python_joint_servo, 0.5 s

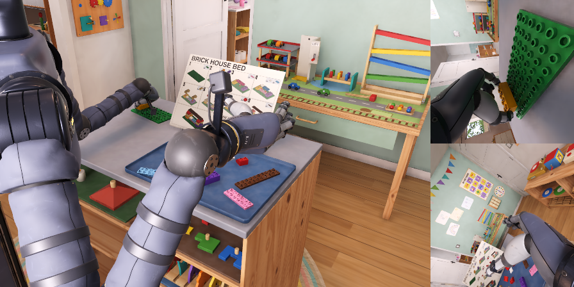R joints 0 38 30 141 73 -60 95, 443 -242 1174, 40 92 3, 90 -39 -19, 96, tips 15 -12 123, 21 106 124, 4 106 125, -13 107 122, -28 104 102. L joints 10 27 29 80 -21 -57 -18, 441 716 813, -30 70 -64, -92 -39 0, 38, tips 14 -12 124, 15 -84 125, 7 -45 62, -10 -43 56, -22 -41 51. Torso joints 682. Base. Camera 123 -782 1421, 36 80 -47, 92 -40 2
right.servo_j([0.004, 0.656, 0.530, 2.464, 1.270, -1.048, 1.653])
right.gripper.move(0.096)
right.move_thumb(0.015, -0.012, 0.123)
right.move_index(0.021, 0.106, 0.124)
right.move_middle(0.004, 0.106, 0.125)
right.move_ring(-0.013, 0.107, 0.122)
right.move_little(-0.028, 0.104, 0.102)
left.servo_j([0.183, 0.472, 0.505, 1.399, -0.362, -0.989, -0.307])
left.gripper.move(0.038)
left.move_thumb(0.014, -0.012, 0.124)
left.move_index(0.015, -0.084, 0.125)
left.move_middle(0.007, -0.045, 0.062)
left.move_ring(-0.010, -0.043, 0.056)
left.move_little(-0.022, -0.041, 0.051)
torso.move(0.682)
base.move(0.000, 0.000, 0.000)

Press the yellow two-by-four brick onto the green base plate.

left.servo_j([0.183, 0.470, 0.504, 1.382, -0.368, -0.974, -0.299])
left.gripper.move(0.023)
left.move_thumb(0.016, -0.038, 0.119)
left.move_index(0.018, -0.057, 0.121)
left.move_ring(-0.011, -0.042, 0.056)
left.move_little(-0.021, -0.041, 0.052)
